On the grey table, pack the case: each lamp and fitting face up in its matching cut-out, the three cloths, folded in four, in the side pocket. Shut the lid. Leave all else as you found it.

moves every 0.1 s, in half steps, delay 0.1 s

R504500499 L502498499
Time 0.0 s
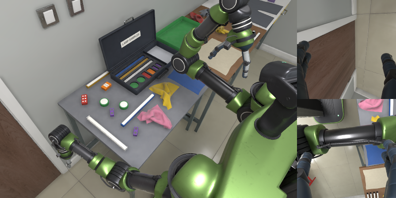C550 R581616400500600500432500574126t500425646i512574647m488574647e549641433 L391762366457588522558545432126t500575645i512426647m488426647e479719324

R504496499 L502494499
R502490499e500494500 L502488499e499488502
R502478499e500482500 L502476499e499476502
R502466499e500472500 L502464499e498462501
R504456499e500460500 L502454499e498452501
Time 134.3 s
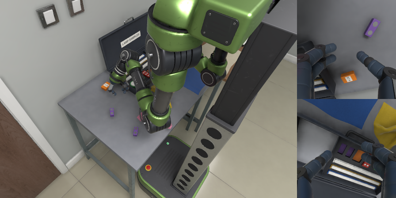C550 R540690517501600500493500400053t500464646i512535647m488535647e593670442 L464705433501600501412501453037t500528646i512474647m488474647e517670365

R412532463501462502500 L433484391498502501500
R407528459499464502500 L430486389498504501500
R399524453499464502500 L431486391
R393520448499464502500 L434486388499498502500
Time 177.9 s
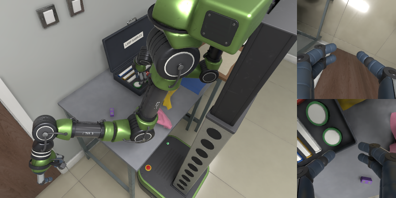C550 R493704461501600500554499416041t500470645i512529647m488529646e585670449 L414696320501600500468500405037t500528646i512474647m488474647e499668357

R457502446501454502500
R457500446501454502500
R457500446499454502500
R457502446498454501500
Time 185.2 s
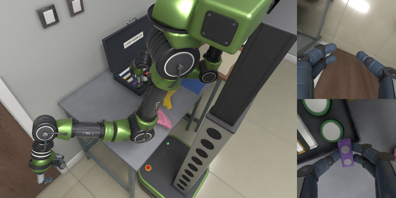C550 R493711466500600499551499414017t500483644i512516646m488517646e587670449 L414696320501600500468500405037t500528646i512474647m488474647e499668357

R553498566502544499500
R551500566502544499500
R551500566500544500500
R551500566500546500500
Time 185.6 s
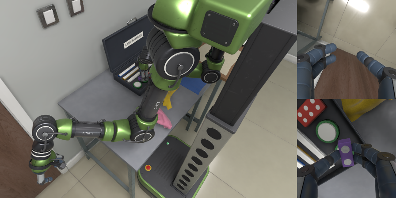C550 R501711477500600499527499404017t500483644i512516646m488517646e590670448 L414696320501600500468500405037t500528646i512474647m488474647e499668357

R551498566502546499500
R551500566502544499500
R551500566502544499500
R553500566500544500500
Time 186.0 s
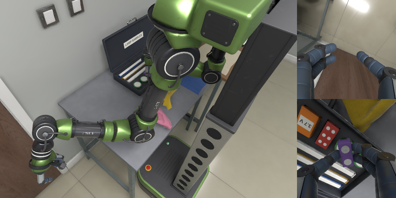C550 R510711489500600500500500400017t500483644i512516646m488517646e592670447 L414696320501600500468500405037t500528646i512474647m488474647e499668357

R553498566499546498500
R551498566501546498500
R549500567501544498500
R549502567502542499500
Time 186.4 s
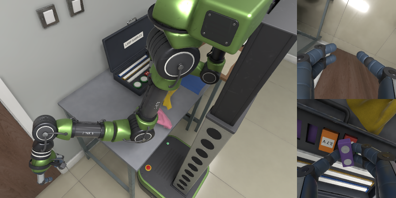C550 R518711500500600499473499404017t500483644i512516646m488517646e590670447 L414696320501600500468500405037t500528646i512474647m488474647e499668357

R547504568502540499500
R544506571502538499500
R542510571500536500500
R540512572500534500500t500512496i500488495m500488495
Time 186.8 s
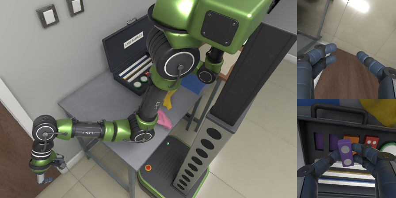C550 R526712512500600499451499413017t500483644i512516646m488517646e587670448 L414696320501600500468500405037t500528646i512474647m488474647e499668357

R539514570500532500500
R536514565502530499500
R530518552502524499500
R521524538502518499500
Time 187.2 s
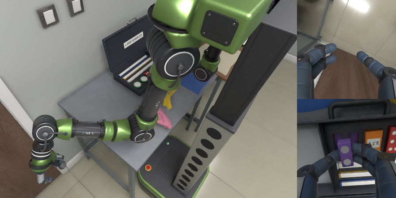C550 R532715524499600499436499423017t500482645i512515646m488517646e583670452 L414696320501600500468500405037t500528646i512474647m488474647e499668357

R514530521
R507530508
R502526501
R502518499
